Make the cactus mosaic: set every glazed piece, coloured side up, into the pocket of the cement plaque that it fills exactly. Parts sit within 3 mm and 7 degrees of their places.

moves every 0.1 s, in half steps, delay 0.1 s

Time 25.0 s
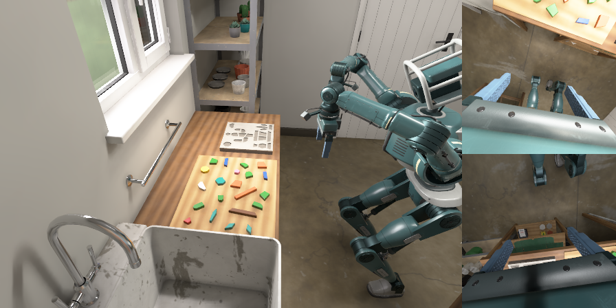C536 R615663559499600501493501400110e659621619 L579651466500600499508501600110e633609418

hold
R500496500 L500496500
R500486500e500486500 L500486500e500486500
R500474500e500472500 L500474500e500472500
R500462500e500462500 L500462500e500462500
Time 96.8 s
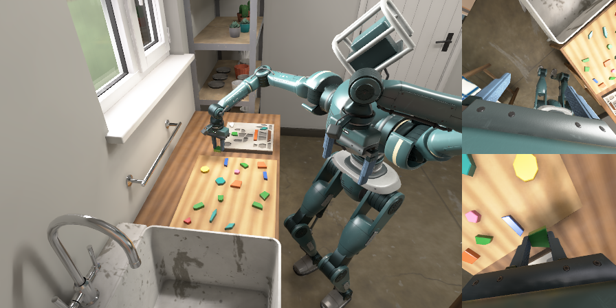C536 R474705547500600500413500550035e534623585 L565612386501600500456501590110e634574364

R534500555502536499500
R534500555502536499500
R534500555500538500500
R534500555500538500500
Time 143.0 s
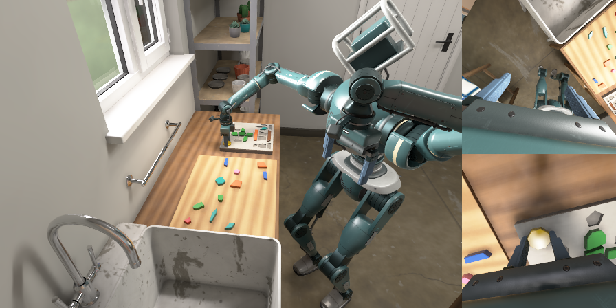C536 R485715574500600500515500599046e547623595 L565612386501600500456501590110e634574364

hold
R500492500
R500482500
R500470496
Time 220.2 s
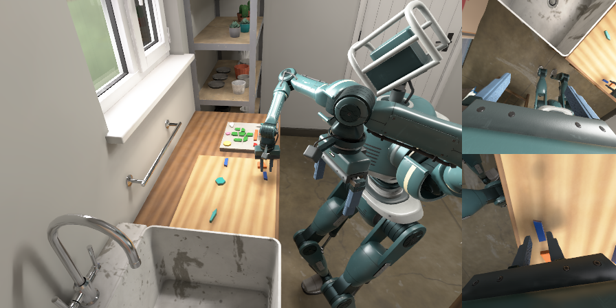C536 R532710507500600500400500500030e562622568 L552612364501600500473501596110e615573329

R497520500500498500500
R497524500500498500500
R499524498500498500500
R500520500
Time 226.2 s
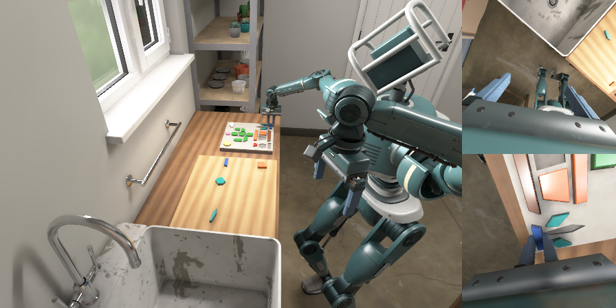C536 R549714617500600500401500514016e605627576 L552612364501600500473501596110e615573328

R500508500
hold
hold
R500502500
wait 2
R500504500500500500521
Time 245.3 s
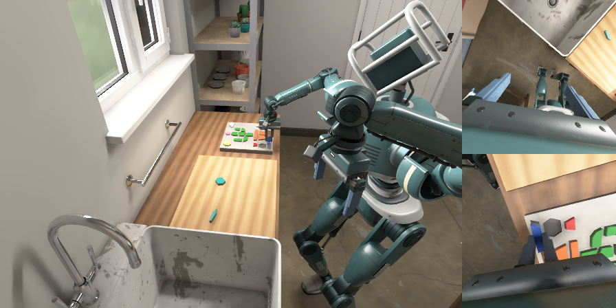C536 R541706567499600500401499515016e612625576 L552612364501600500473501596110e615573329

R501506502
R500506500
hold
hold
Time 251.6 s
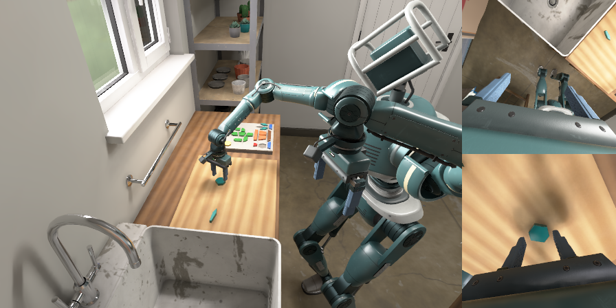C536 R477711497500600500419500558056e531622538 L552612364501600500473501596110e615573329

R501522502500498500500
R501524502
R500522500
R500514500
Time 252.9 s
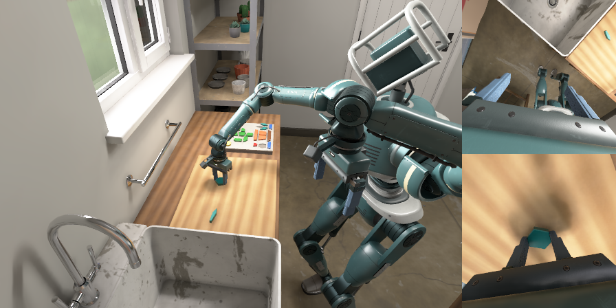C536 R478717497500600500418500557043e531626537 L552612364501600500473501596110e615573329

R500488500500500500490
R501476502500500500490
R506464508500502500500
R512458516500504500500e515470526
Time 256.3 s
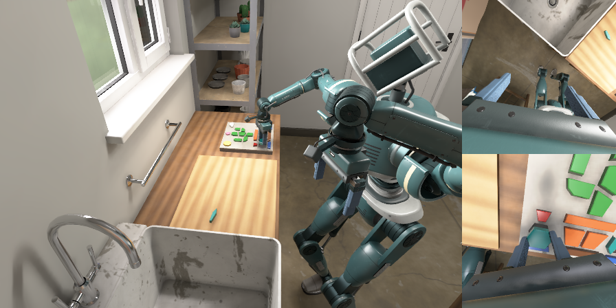C536 R533709568500600500471500596043e602625577 L552612364501600500473501596110e615573329

R500518500e497508500
R500516500e493500500
R500512500
R500510500
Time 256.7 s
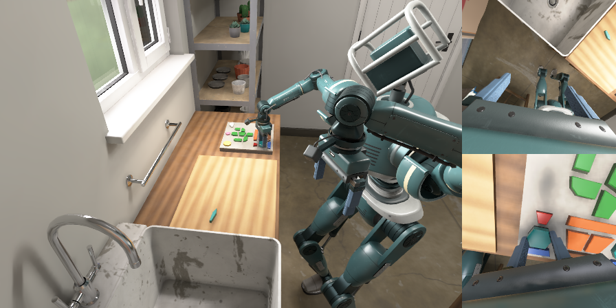C536 R533713568500600500471500596043e601626577 L552612364501600500473501596110e615573329

R500510500
R500508500
R502506499
R500504500
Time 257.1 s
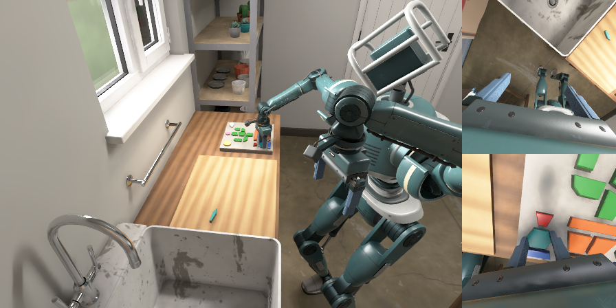C536 R533715568500600500471500596043e600626577 L551612364501600500473501596110e615573329

R500502500
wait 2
R500502500500502500510
R500502500500502500507
hold
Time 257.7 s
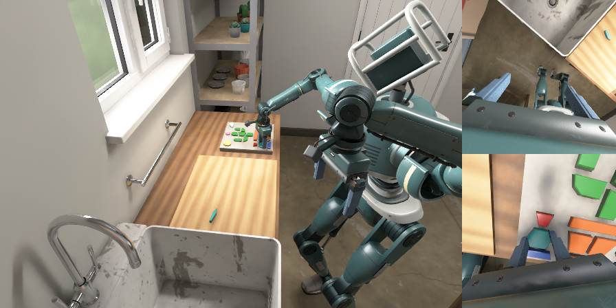C536 R533715568500600500472500596045e600626577 L552612364501600500473501596110e615573329

hold
R500494500
R500484500
R498470497500498500500
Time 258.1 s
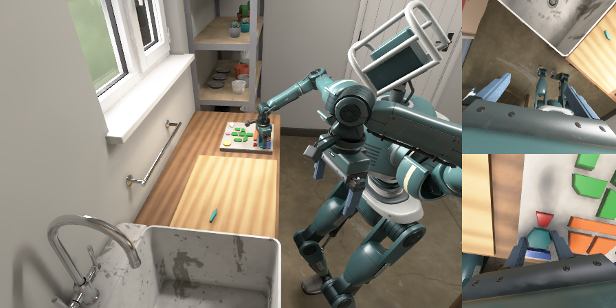C536 R533715568500600500472500596050e600626577 L551612364501600500473501596110e615573329

R493460488500496500500
R487464472500494500500
R478480454500490500500e480504500
R466492435500486500500
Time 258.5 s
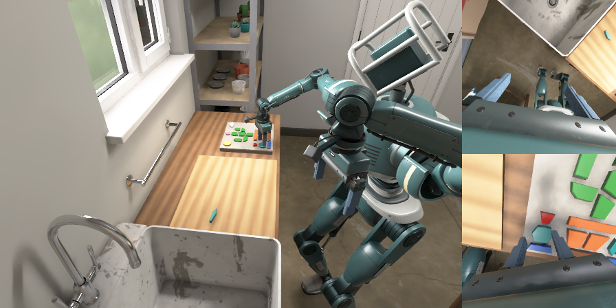C536 R532707565500600500469500595050e601625577 L552612364501600500473501596110e615573329

R459498418500482500500
R454502409500480500500
R454502405500478500500
R451500402500478500500
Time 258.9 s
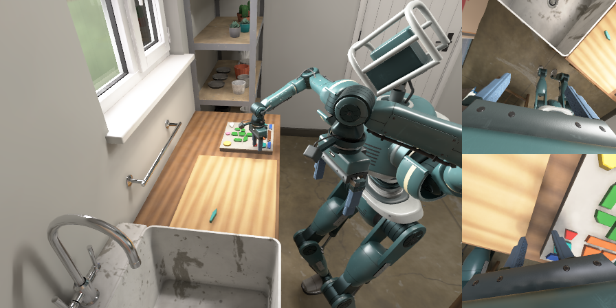C536 R523706548500600501458499591050e588624576 L552612364501600500473501596110e615573329

R450500400499478498500
R450500400497478500500
R451500402498478501500
R451500402500478500500
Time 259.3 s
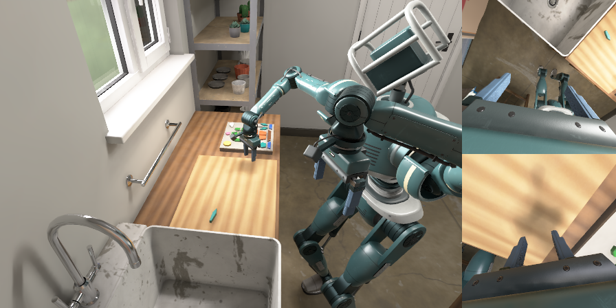C536 R512707526500600500443500582050e565620570 L551612364501600500473501596110e615573329

R450500400500478500500
R450500400498478501500
R450500400498478501500
R450500403498478501500
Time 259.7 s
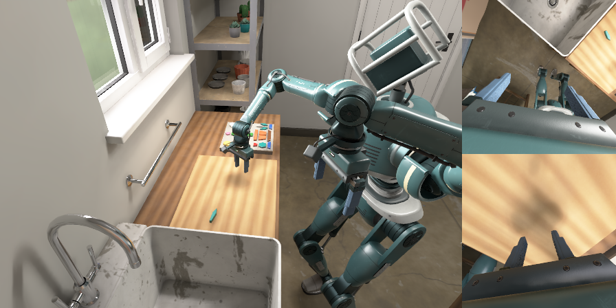C536 R502707504500600500430500571050e546619556 L551612364501600500473501596110e615573329

R450500400500478500500
R450500400500478500500
R451500402500478500500
R450498403498478501500
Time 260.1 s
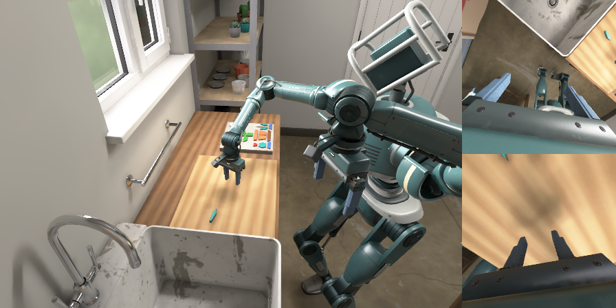C536 R491707483501600500419500559050e531621538 L551612364501600500473501596110e615573329

R450500400498478501500
R452500406500478503500e471510402
R458500414500480503500
R464502429500484500500
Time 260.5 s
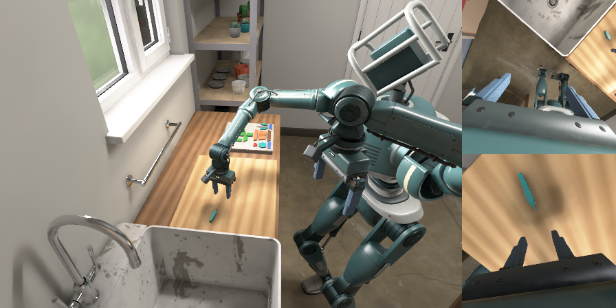C536 R481707461500600500410500544050e523624517 L551612364501600500473501596110e615573329

R472508446500488500500
R480512463498492501500
R488512477
R494510489500498500500
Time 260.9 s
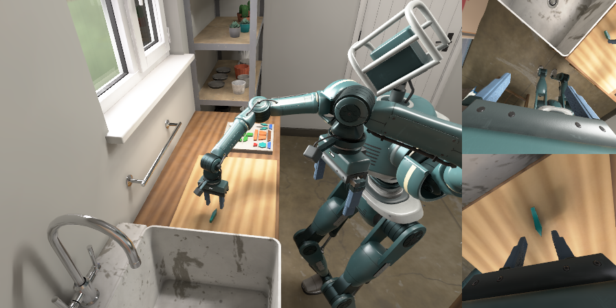C536 R474708449500600500406500535050e522627501 L551612364501600500473501596110e615573329

R498506497
hold
R498502501
hold
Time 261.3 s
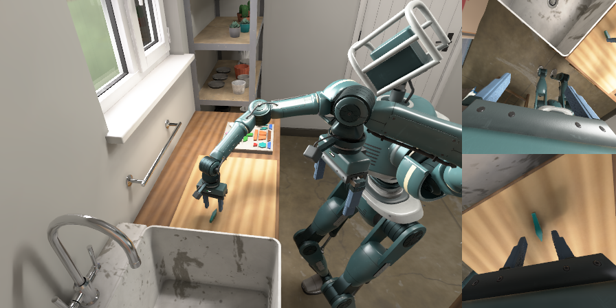C536 R474709447501600500406501534050e522629499 L551612364501600500473501596110e615573329

hold
hold
R501506502500498500478
R501514502500496500500
R501520502
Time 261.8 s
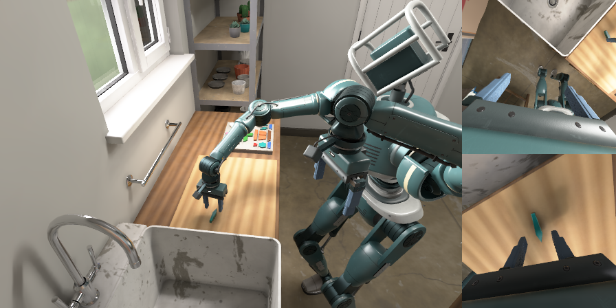C536 R474710447500600500406500534049e522629499 L552612364501600500473501596110e615573328

R501524502501498502500
R501524502
R500522500500498500500
R500514500
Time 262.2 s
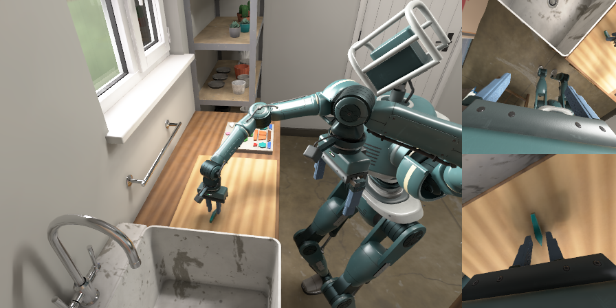C536 R474715448500600501405500532028e522632498 L552612364501600500473501596110e615573328

R500510500
hold
hold
hold
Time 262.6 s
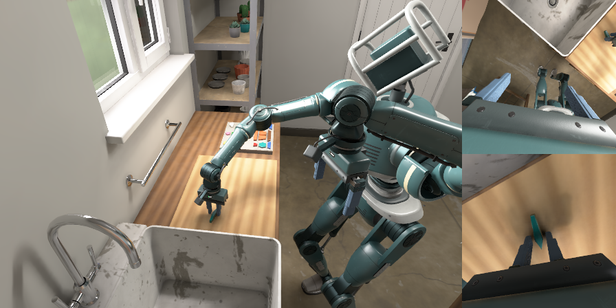C536 R474717448500600500405500532028e522634497 L552612364501600500473501596110e615573328

R500498500500500500472
hold
hold
hold
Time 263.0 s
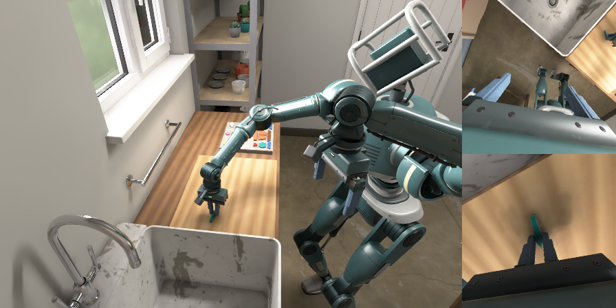C536 R474717448500600500405500532016e522633497 L552612364501600500473501596110e615573329

hold
hold
R500494500
R500484500
R500470503500502500500
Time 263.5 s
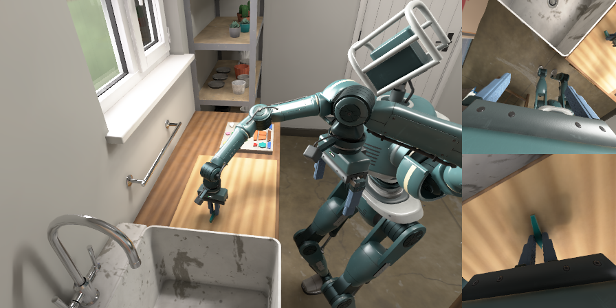C536 R474716448500600500405500532015e522633497 L551612364501600500473501596110e615573329

R502460506500506500500
R505458514500510500500
R508462524500516500500
R511472532500524500500
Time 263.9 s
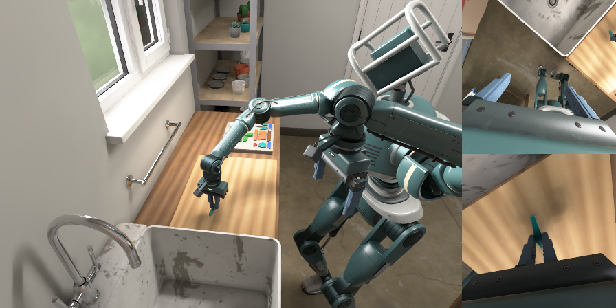C536 R474708450500600500407500537015e522628502 L552612364501600500473501596110e615573328

R514486539500532500500
R516496545499536498500
R517500550499536498500
R517500550500538500500
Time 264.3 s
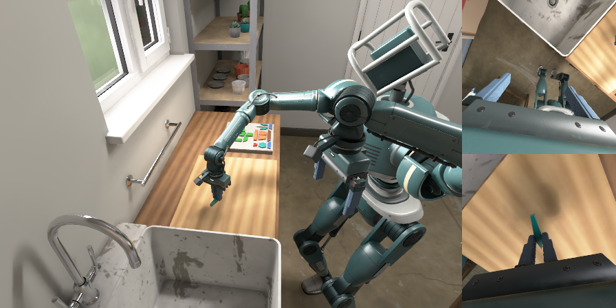C536 R478705459500600500419500558015e522624512 L551612364501600500473500596110e615573328

R517500550502538499500
R517500550502538499500e511486542
R518500551500538500500
R517500550500536500500
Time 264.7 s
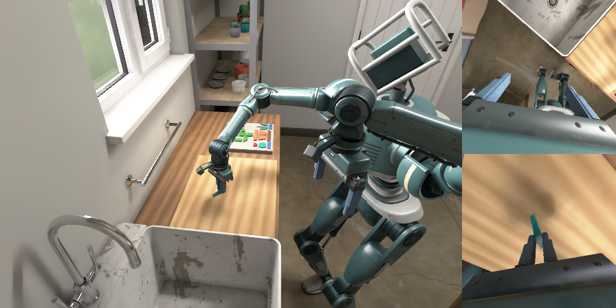C536 R481705470500600500439500579015e525622523 L551612364501600500473500596110e615572328

R518502551502538499500
R517500550500538500500
R517500550500538500500
R517498550500538500500
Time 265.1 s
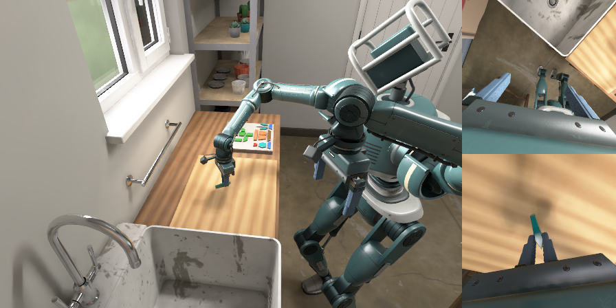C536 R485705481500600500464500593015e529620533 L551612364501600500473500596110e615572328

R517500550500538500500
R517500550502538499500
R518500551502538499500
R517500550500536500500
